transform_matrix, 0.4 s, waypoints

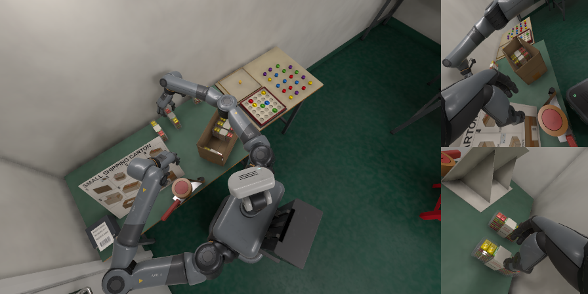R 710 -310 927, -1 0 -100, 39 92 -1, 44, tips 17 16 124, 26 77 125, 6 77 124, -13 40 67. L 431 -7 1079, -1 9 -100, -5 99 9, 43, tips 17 -17 123, 26 -77 125, 6 -77 124, -13 -40 67. Base. Camera 79 119 1968, 21 -33 -92, -87 -49 -2
right matrix: -0.919 0.394 -0.013 0.710 0.394 0.919 -0.001 -0.310 0.011 -0.006 -1.000 0.927; gripper: 0.044; thumb: 0.017 0.016 0.124; index: 0.026 0.077 0.125; middle: 0.006 0.077 0.124; ring: -0.013 0.040 0.067
left matrix: -0.999 -0.050 -0.007 0.431 -0.050 0.995 0.089 -0.007 0.003 0.089 -0.996 1.079; gripper: 0.043; thumb: 0.017 -0.017 0.123; index: 0.026 -0.077 0.125; middle: 0.006 -0.077 0.124; ring: -0.013 -0.040 0.067
base: 0.000 0.000 0.000

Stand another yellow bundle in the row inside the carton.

right matrix: -0.918 0.397 -0.001 0.714 0.397 0.918 -0.008 -0.311 -0.002 -0.007 -1.000 0.917
left matrix: -0.999 -0.050 -0.007 0.430 -0.050 0.995 0.089 -0.008 0.003 0.090 -0.996 1.079; gripper: 0.044
